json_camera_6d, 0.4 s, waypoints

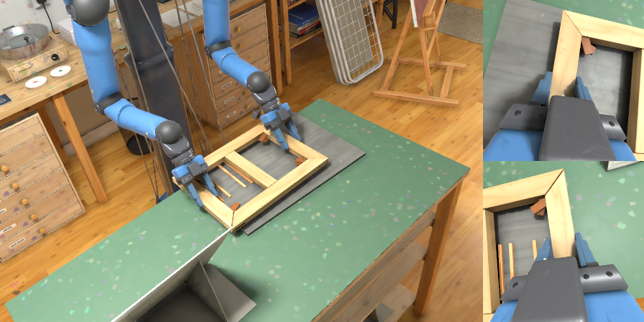R -105 110 1395, 49 86 13, -76 49 -43, 45. L 164 -64 1548, 49 86 13, -76 49 -43, 45. Base. Camera 1028, -11 -75 -65
{"right": {"position": [-0.105, 0.110, 1.395], "rotation": [0.435, -0.111, -0.893, -0.757, 0.491, -0.430], "gripper": 0.045}, "left": {"position": [0.164, -0.064, 1.548], "rotation": [0.438, -0.115, -0.892, -0.756, 0.490, -0.435], "gripper": 0.045}, "base": [0.000, 0.000, 0.000]}

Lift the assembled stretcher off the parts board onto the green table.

{"right": {"position": [-0.106, 0.110, 1.395], "rotation": [0.436, -0.111, -0.893, -0.758, 0.489, -0.431], "gripper": 0.035}, "left": {"position": [0.164, -0.066, 1.547], "rotation": [0.431, -0.113, -0.895, -0.762, 0.485, -0.428], "gripper": 0.035}, "base": [0.000, -0.009, 0.000]}
